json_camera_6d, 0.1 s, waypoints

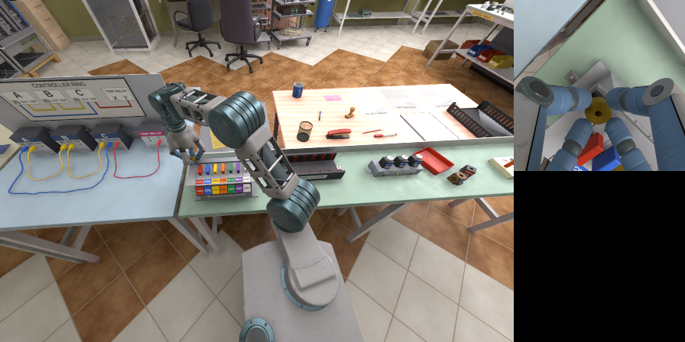R -272 -56 752, 0 59 81, 99 -9 7, 27, tips 0 -24 156, 22 0 157, 0 22 157, -24 0 157. Base. Camera 739, 0 -59 -81
{"arm": {"position": [-0.272, -0.056, 0.752], "rotation": [-0.113, -0.802, 0.587, 0.994, -0.091, 0.067], "gripper": 0.027, "thumb": [0.000, -0.024, 0.156], "index": [0.022, 0.000, 0.157], "middle": [0.000, 0.022, 0.157], "ring": [-0.024, 0.000, 0.157]}, "base": [0.000, 0.000, 0.000]}

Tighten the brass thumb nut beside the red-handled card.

{"arm": {"position": [-0.272, -0.055, 0.752], "rotation": [-0.566, -0.666, 0.486, 0.825, -0.456, 0.335], "gripper": 0.031, "thumb": [0.000, -0.024, 0.156], "index": [0.025, 0.000, 0.157], "middle": [0.000, 0.026, 0.157], "ring": [-0.026, 0.000, 0.157]}, "base": [0.000, 0.000, 0.000]}
